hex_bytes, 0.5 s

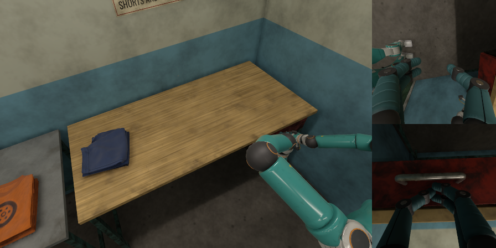R 551 1129 897, -36 58 73, -90 1 -45, 0, tips 0 -5 144, 12 4 146, -12 1 141. L 366 969 544, 0 100 0, -19 0 98, 51, tips 0 35 146, 12 -33 147, -12 -33 146. Base. Camera 1871, -6 73 68, 100 8 0

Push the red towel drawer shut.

8027FF6FF807819802C4780069C81C80091A81F80093081A800800800800800800988800800800800800800800800800808801802
